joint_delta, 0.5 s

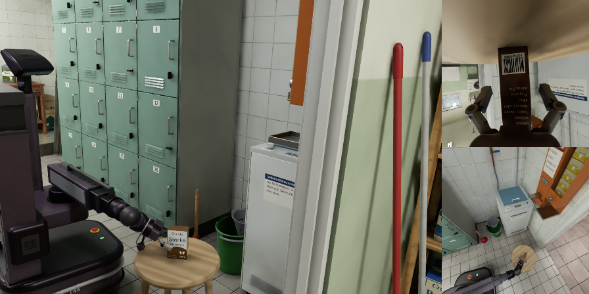R joints 84 47 47 48 -48 -58, 231 -689 535, 62 -61 -50, 71 71 1, 70. Torso joints 132. Camera -434 -1695 1238, 63 73 -26, 76 -65 5

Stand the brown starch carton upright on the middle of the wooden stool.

R558469469581473420500 T499
